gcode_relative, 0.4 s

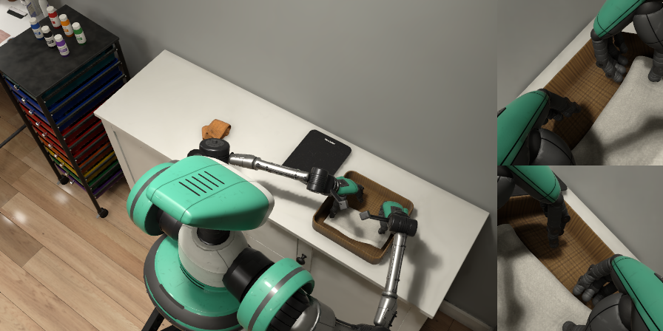R 550 -192 831, -5 10 -99, 86 51 0, 35, tips 15 22 124, 21 72 126, 4 72 126, -12 71 121, -28 73 109. L 526 -72 833, -3 -11 -99, -97 24 0, 96, tips 15 11 123, 21 -102 125, 4 -105 125, -12 -107 122, -28 -103 103. Base. Camera -282 -512 2328, 39 43 -82, 70 -72 -5

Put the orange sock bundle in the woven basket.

T1 G91 G1 X1.1 Y-5.6 Z38.9 A-1.6 B-0.5 C-2.2 S34.1
T2 G91 G1 X1.1 Y9.0 Z40.5 A1.1 B-0.3 C-4.6 S96.0
